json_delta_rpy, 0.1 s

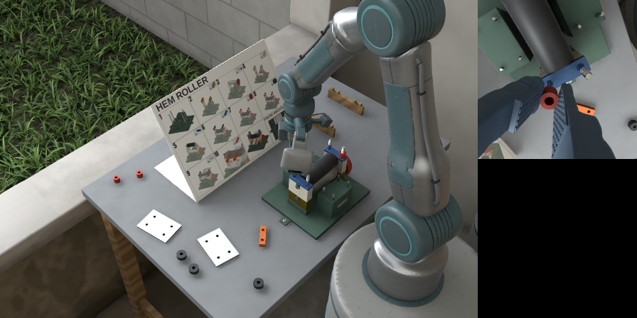R 397 -23 162, -6 5 -100, -77 64 8, 16. Base. Camera -291 669 1189, 56 -42 -72, -62 -78 -3

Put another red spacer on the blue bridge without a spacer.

{"arm": {"position": {"x": -0.5, "y": -0.2, "z": -2.1}, "grip": 0.00}}
